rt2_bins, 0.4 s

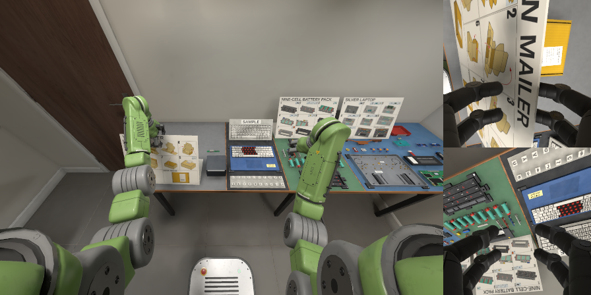R 541 -365 289, 44 -16 -88, 34 94 0, 46, tips 18 -31 147, 18 31 147, -18 31 146, -18 -30 147. L 674 331 233, 20 -1 -98, 98 -3 20, 34, tips 18 26 131, 18 -24 130, -18 -25 130, -18 25 131. Base. Camera 113 -1 812, 66 -1 -75, -1 -100 0

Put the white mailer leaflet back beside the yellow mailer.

0 128 128 128 128 128 128 163 128 128 128 128 128 128 128 128 128 128 128 128 131 128 139 128 128 128 184 128 128 128 128 128 128 128 128 128 128 128 128 128 128 128
